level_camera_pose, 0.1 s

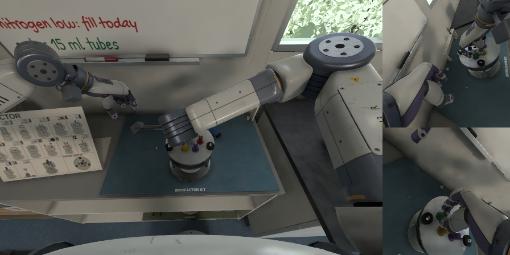R -43 436 317, 0 100 3, -1 -3 100, 23, tips 15 28 124, 24 66 125, 7 66 125, -10 41 62, -22 40 57. L -216 339 346, 0 100 0, -76 0 -65, 22, tips 15 -21 125, 15 -73 126, 6 -43 74, -10 -40 66, -21 -39 60. Base. Head 0 50. Camera 1435, 0 77 64, 100 0 0
R489609329500600503499497600023t500500500i500500500m500500500r500500500l500500500 L446585337500600500424500435022t500500500i500500500m500500500r500500500l500500500 B500500500 E500500

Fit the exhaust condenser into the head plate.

Ri500499500r500500503l500500502
